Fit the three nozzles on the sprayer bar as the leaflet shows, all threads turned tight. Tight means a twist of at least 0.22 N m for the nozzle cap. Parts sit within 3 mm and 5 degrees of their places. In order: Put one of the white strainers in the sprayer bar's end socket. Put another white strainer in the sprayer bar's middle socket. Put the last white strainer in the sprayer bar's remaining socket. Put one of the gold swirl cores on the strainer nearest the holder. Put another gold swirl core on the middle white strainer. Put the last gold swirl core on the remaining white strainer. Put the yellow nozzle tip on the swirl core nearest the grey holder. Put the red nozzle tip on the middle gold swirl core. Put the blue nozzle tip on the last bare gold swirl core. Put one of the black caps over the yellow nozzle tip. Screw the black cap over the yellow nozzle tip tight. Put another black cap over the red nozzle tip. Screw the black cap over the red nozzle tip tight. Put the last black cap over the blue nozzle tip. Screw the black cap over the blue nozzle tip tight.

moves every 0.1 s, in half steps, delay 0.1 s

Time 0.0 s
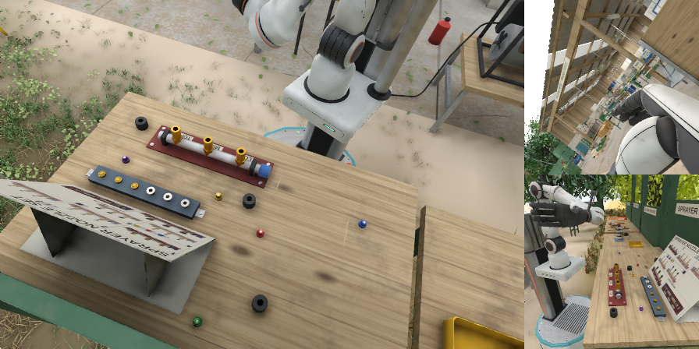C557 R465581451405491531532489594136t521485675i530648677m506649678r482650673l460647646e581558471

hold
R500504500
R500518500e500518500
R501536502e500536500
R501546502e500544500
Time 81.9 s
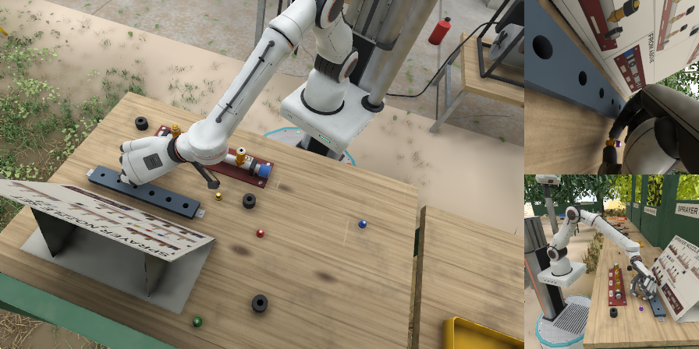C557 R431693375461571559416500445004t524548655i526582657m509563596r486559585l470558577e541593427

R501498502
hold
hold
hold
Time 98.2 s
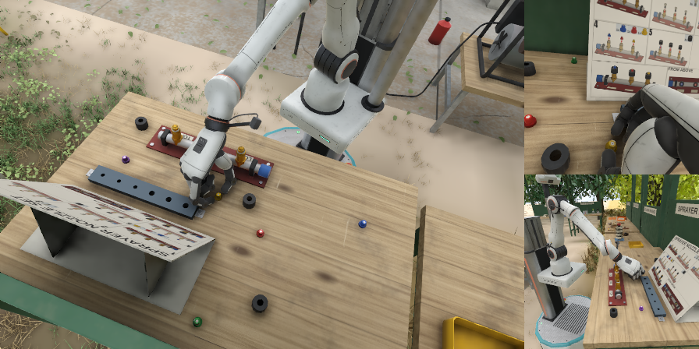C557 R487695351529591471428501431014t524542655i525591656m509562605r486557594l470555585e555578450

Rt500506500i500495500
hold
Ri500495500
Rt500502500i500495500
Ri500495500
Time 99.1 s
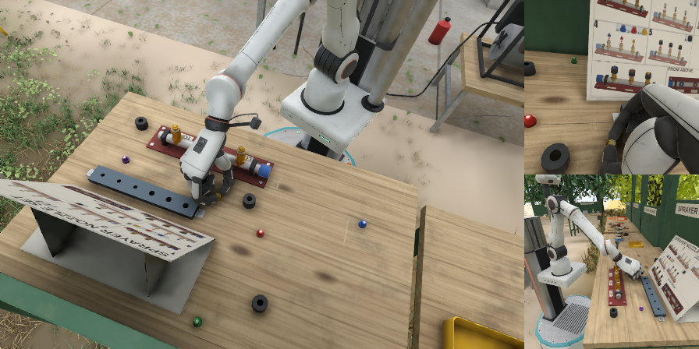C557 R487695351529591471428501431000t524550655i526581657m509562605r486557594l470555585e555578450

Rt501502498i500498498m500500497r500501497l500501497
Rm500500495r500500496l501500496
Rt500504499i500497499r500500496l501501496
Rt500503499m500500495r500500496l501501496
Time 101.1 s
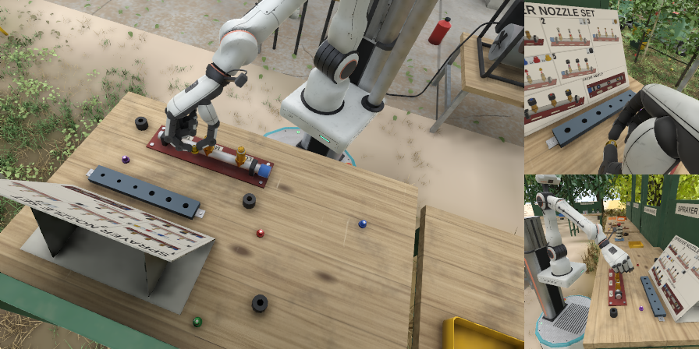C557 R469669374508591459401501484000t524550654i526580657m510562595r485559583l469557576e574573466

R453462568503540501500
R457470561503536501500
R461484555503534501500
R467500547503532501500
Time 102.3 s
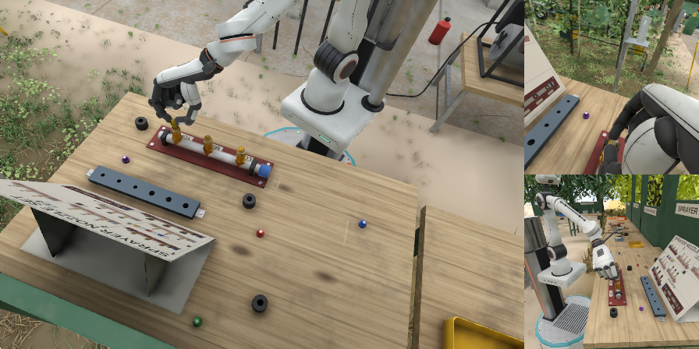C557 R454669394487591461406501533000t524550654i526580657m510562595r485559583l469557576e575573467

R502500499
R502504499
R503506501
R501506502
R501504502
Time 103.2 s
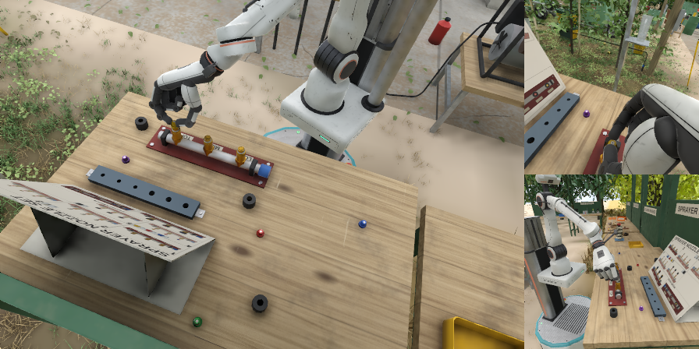C557 R454670394487591461406501533000t524550654i526580657m510562595r485559583l469557576e574573466

R501504502
hold
hold
hold
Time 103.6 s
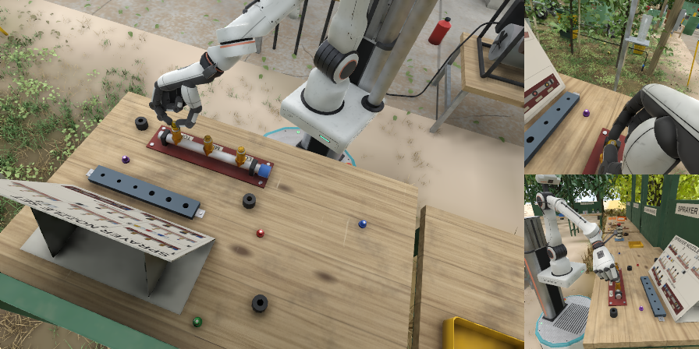C557 R454671394487591461406501533000t524550654i526580657m510562595r485559583l469557576e574573466

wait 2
Rt500501500i500499500
Rt500499500i500501500
hold
Rt500498500i500502500
Rt500498500i500502500
Rt500496500i499504500
Rt500492500i499509500m500500505r500498504l501498503
Rt500495500m499499508r500498507l501498506
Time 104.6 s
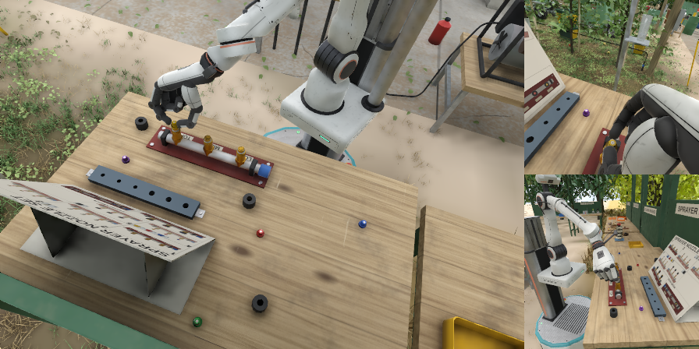C557 R454671394487591461406501533006t524546654i525585657m510562595r485559584l469557576e574573466

Rm499500508
Rm500500505r500500505l500501504
Rl501500503
Rm500500502r500500503l501500502
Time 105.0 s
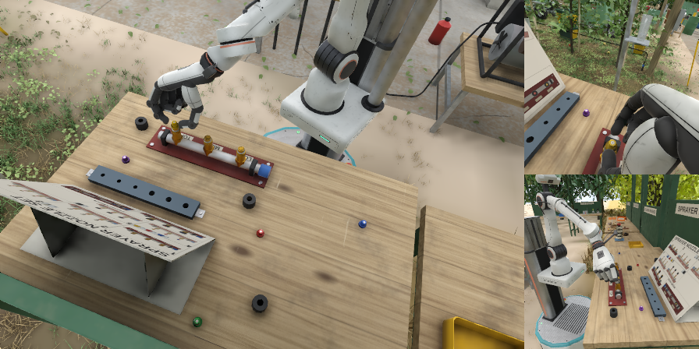C557 R454671394487591461406501533014t524542654i525592657m509562604r486557591l469556583e574573466

hold
hold
R503488501
R503476501
R509464497
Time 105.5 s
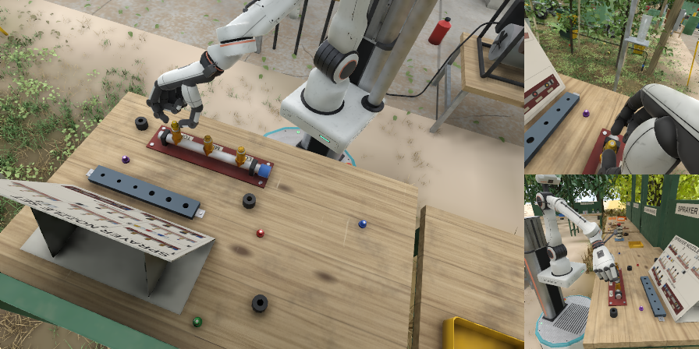C557 R454670394487591461406501533014t524542655i525592657m509561605r486557594l470556584e574573466

R521458487498502501500
R538464468496504501500
R553474451
R563486437496502501500
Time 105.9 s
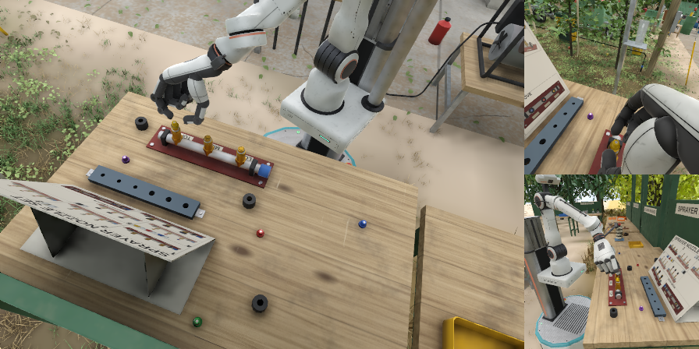C557 R460662389486591460406501535014t524542654i525592657m509562605r486557594l470556584e579573469

R572496430496502501500
R575504427496502501500
R573508429496502499500
R573514429494502500500
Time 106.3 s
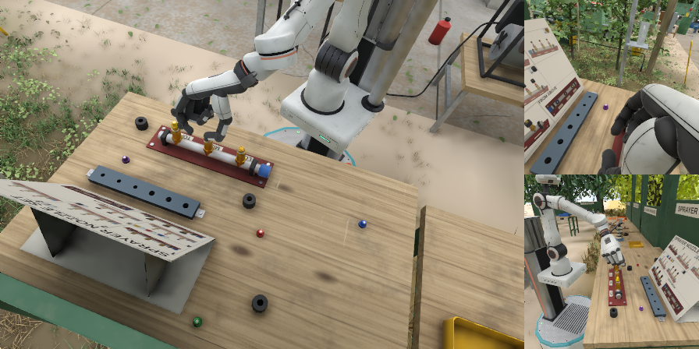C557 R475661374482589459407499538014t524542655i525592657m509562605r486557594l470556584e580573471

R573518427494504500500
R571522428496504499500
R571524428496502499500
R572526430496502499500
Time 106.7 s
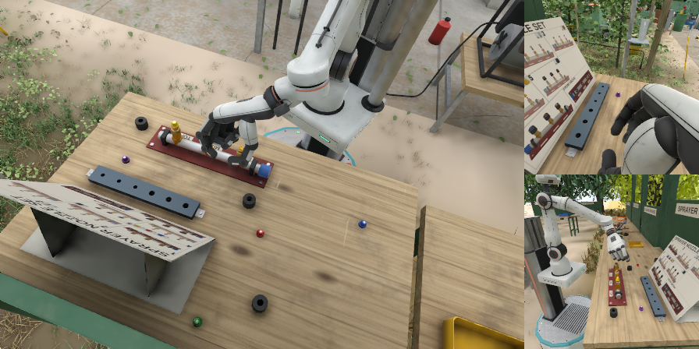C557 R491665359479588456409499541014t524542655i525592657m509562605r486557594l470556584e577573466

R572530430494502500500
R568534431
R566536432496500499500
R565542434496502499500
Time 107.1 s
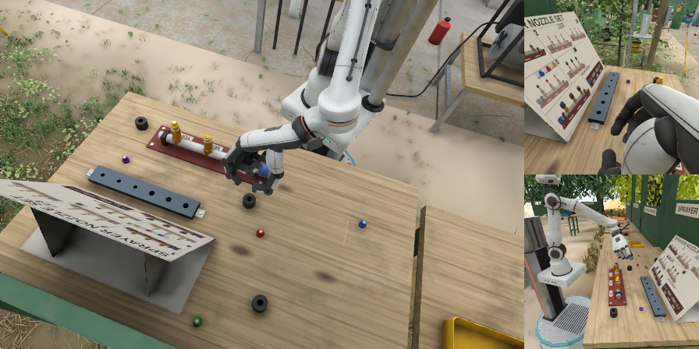C557 R507671343477586454410499543014t524542655i525592657m509562605r486557594l470556584e575574455

R560548438496502499500
R547552451
R534552463497500499500
R515540480
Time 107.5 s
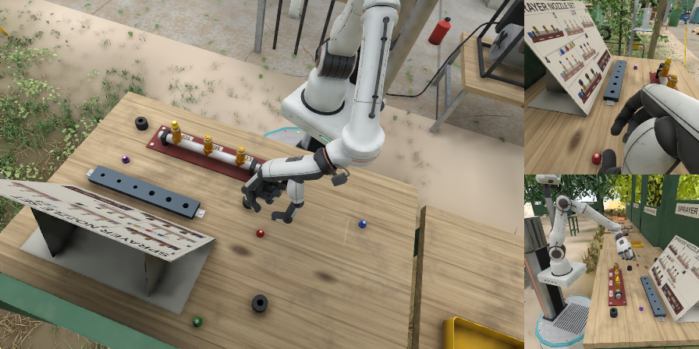C557 R519682331476585453411499545014t524542655i525592657m509562605r486557594l470556584e575577441

R504532492
R498516501
R499502503
hold
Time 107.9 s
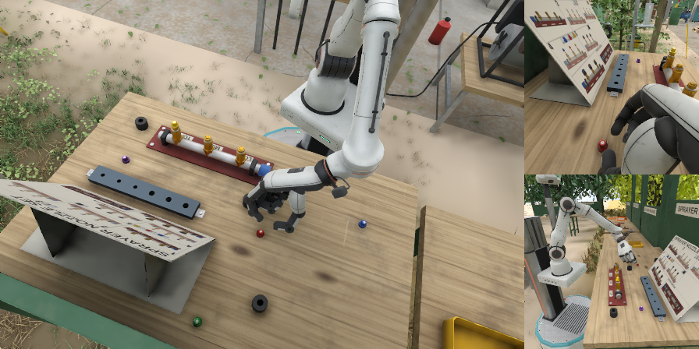C557 R520688329476585452411500545014t524542655i525592657m509562605r486557594l470556584e575580435

R499498503498500501500
hold
hold
hold
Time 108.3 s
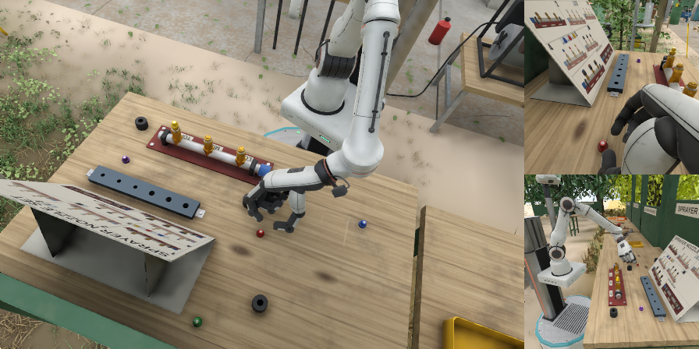C557 R520688329476584452411500545014t524542655i525592657m509562605r486557594l470556584e575580435

hold
hold
R497496505
hold
R499498503
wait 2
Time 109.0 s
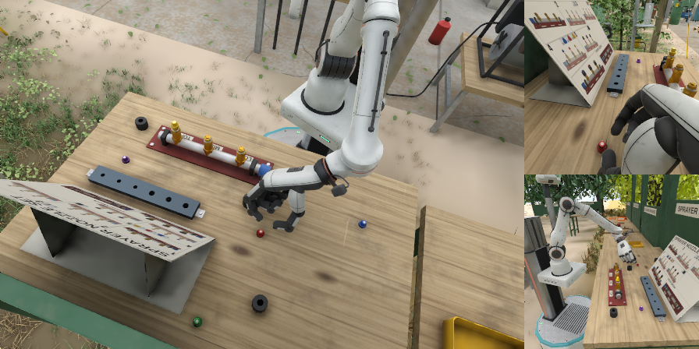C557 R520688329476584452411500545014t524542655i525592657m509562605r486557594l470556584e575579436

R493506498
R485514494
R480518492
R482520489
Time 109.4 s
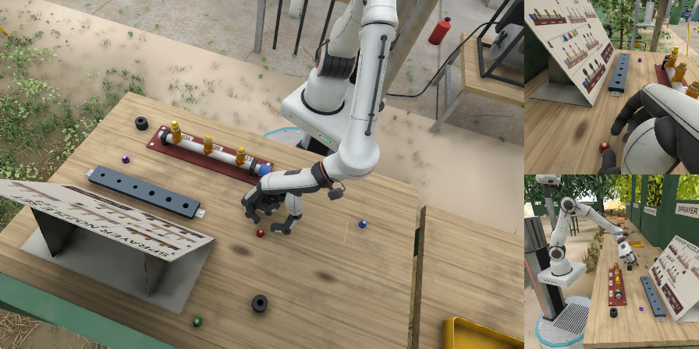C557 R518690328476584452411500545014t524542655i525592657m509562605r486557594l470556584e575580434

R488518489
R494516494
R497510497
R498506501
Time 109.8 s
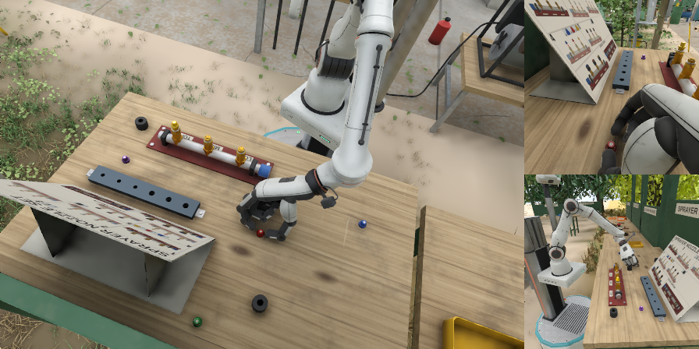C557 R515694325476584452411500545014t524542655i525592657m509562605r486557594l470556584e573582430

R498502501
hold
hold
Rt500503500i500496499
Rt500505500i500494499
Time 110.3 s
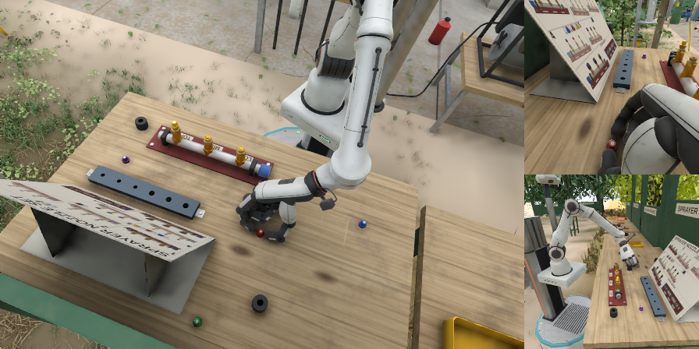C557 R515695325476584452411500545014t524542655i525592657m509562605r486557594l470556584e573583429

hold
Ri501495500
Rt500502500i500495500
Ri500495500
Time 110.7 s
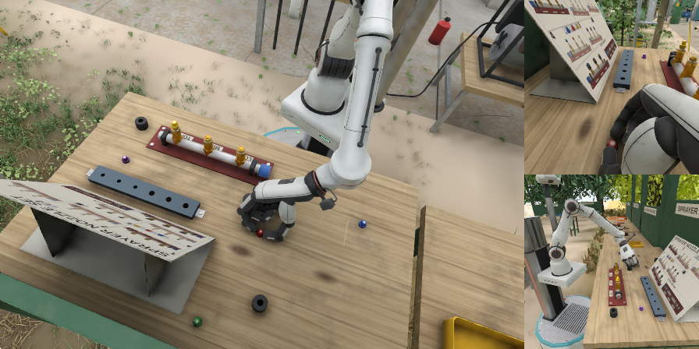C557 R515695325476584452411500545006t524547655i525586656m509561605r486557594l470556584e573583429

Rt500503500i500495500
Rt500504500i500495500
Ri501495500
Rt501500499i501498499
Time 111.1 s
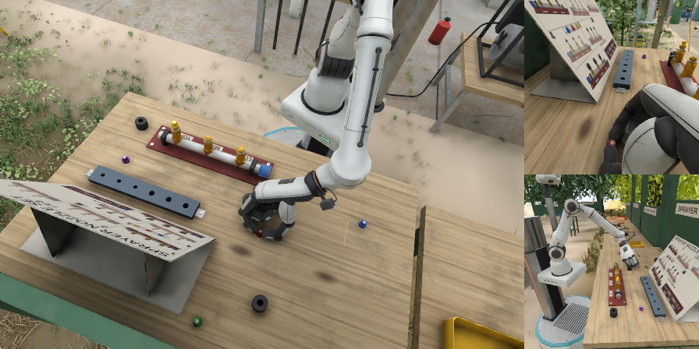C557 R515695325476584452411500545001t524549655i526581657m509561605r486557594l470556584e573583429

Rt501501498i501497497m500500496r500500496l500501497
Rt501502498l501500496
Rt500505499i500497499m500500495r500500496l501501496
Rm500500495r500500496l501501497
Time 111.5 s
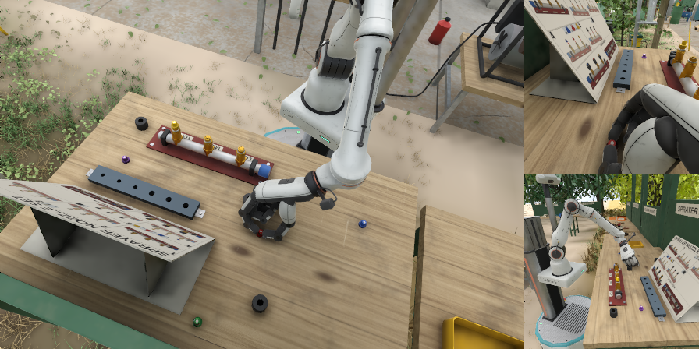C557 R515695325476584452411500545000t524549654i526579656m509562602r486557590l470556581e573583429

Rr500501496l500501497
Rt501503499m500500496r500501496l500501497
R499490503
R499480504m500501498r500501498
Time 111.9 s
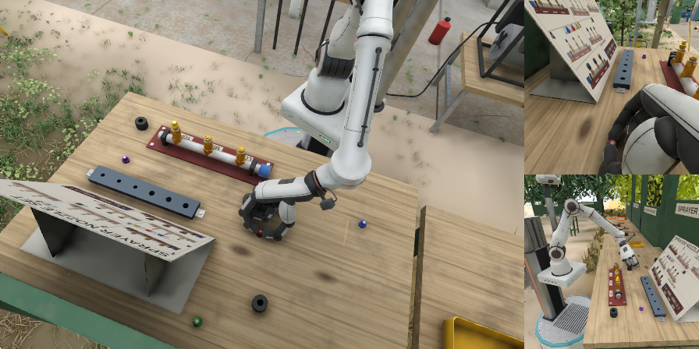C557 R515695325476584452411500545000t524550655i526580657m509562597r486558586l470557578e573583429

R496470508
R492462515
R485454526500502500500
R478450537
